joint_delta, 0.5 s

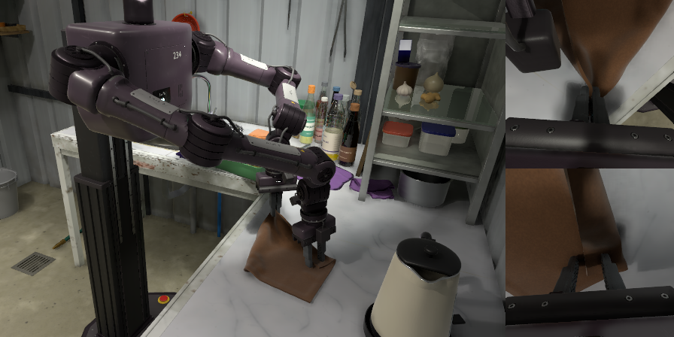R joints 70 -8 -97 41 -66 -14 -11, 558 56 20, 13 2 -99, 52 85 9, 32. L joints 67 42 -87 110 -80 -23 103, 404 134 82, 6 -3 -100, -79 -62 -3, 3. Torso joints 773. Camera 753 -802 676, -38 83 -42, 90 44 5

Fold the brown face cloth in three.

R498517503529517492506494 L500500500500500500500497
